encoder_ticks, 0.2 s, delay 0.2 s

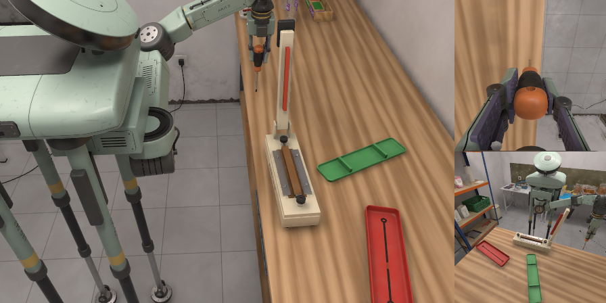R joints -96 112 72 81 -103 -110 100, 547 438 214, -1 11 -99, -100 -1 1, 31. Torso joints 603. Base. Camera 399 -765 889, 2 73 -68, 100 -4 -1
952,3317,2864,2974,871,802,3181,31,603,0,0,2048

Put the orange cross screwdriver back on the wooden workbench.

1075,3315,2944,2869,984,866,3210,22,603,0,0,2048
